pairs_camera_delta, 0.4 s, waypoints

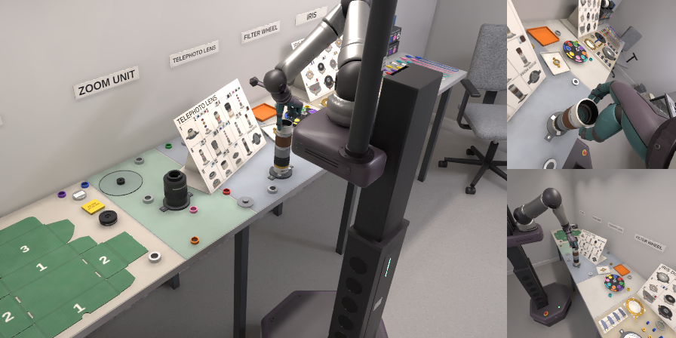R 116 -169 1709, -3 82 58, 57 -46 68, 61, tips 14 9 124, 24 85 125, 6 84 125, -10 42 56, -22 42 51. Base. Camera 1056, 3 -82 -57

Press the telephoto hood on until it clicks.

position x=-3 y=-11 z=-8 rotation rx=+0.3 ry=+0.0 rz=-0.6 grip=+1 thumb thumb_x=+0 thumb_y=+0 thumb_z=+0 index index_x=+0 index_y=+0 index_z=+0 middle middle_x=+0 middle_y=+1 middle_z=+0 ring ring_x=+0 ring_y=-2 ring_z=+8 little little_x=+1 little_y=-2 little_z=+6
